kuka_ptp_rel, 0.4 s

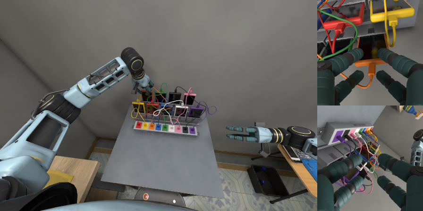R joints 16 84 -43 92 163 -70 -150, 407 -295 171, 13 95 -28, -57 30 76, 20, tips 18 -18 131, 19 18 131, -19 18 131, -19 -18 131. L joints 71 33 -60 91 61 -94 -51, 585 146 233, 34 -5 -94, 16 99 1, 18, tips 19 17 131, 19 -17 131, -19 -17 131, -19 17 131. Torso joints 745. Base. Camera 131 9 623, 66 8 -75, 13 -99 0

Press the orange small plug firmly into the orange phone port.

R: PTP_REL {A1 -3.95, A2 -6.82, A3 7.37, A4 -6.87, A5 -4.90, A6 -6.06, A7 0.86}
L: PTP_REL {A1 -0.09, A2 0.12, A3 0.02, A4 0.21, A5 -0.01, A6 0.03, A7 0.08}
L: GRIP(18.4)
